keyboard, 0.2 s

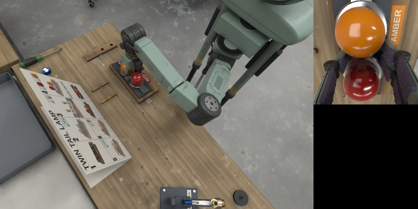R -20 794 521, 0 100 0, 78 0 62, 52. Camera 1714, 10 90 42, 99 -11 0

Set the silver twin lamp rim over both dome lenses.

> z16
